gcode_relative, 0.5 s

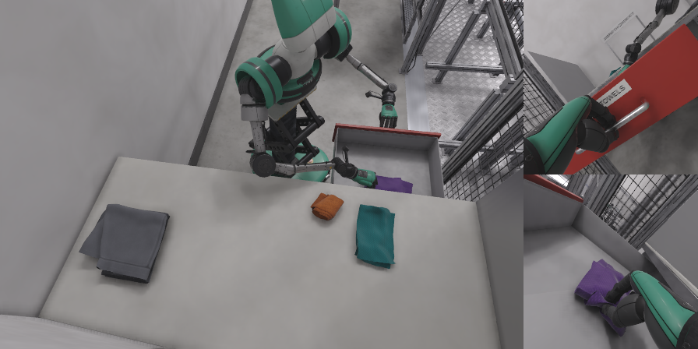R 526 -1 713, 23 17 -96, 78 56 28, 0, tips 17 39 123, 21 54 126, 7 53 126, -12 48 122, -27 49 109. L 394 281 722, 37 -52 -77, -44 63 -64, 0, tips 17 -40 123, 23 -53 125, 6 -52 125, -12 -56 121, -27 -55 109. Base. Camera 709 -722 1950, -40 29 -87, 68 72 -8

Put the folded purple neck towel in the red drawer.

T1 G91 G1 X-2.2 Y-1.3 Z-4.5 A0.0 B0.5 C0.0 S0.1
T2 G91 G1 X0.0 Y0.0 Z0.0 A0.0 B0.0 C0.0 S0.1
